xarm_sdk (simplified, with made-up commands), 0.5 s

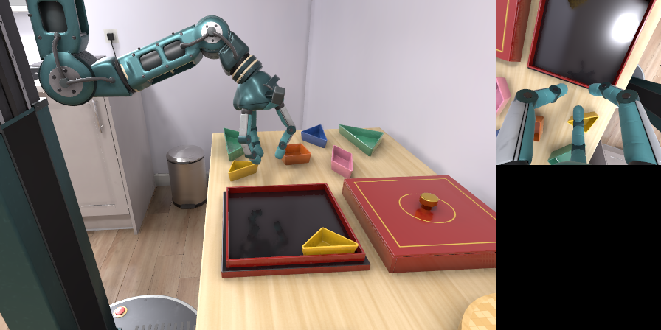R 404 -30 963, 10 -18 -98, -97 20 -14, 39, tips 0 -29 152, 24 14 152, -24 14 153. Base. Camera 326 -612 1239, 7 89 -46, 100 -8 -1
arm.set_servo_cartesian([404.2, -29.9, 963.4, -171.7, -9.1, -103.0])
arm.set_gripper_position(227)
arm.move_thumb(0.0, -28.5, 152.4)
arm.move_index(24.0, 13.9, 152.2)
arm.move_middle(-24.0, 13.9, 152.6)
base.move(0.0, 0.0, 0.0)

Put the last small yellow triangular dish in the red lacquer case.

arm.set_servo_cartesian([371.1, 81.3, 939.3, -177.7, -13.3, -77.2])
arm.move_thumb(0.0, -28.0, 152.4)
arm.move_index(24.0, 14.1, 152.1)
arm.move_middle(-24.0, 14.1, 152.6)
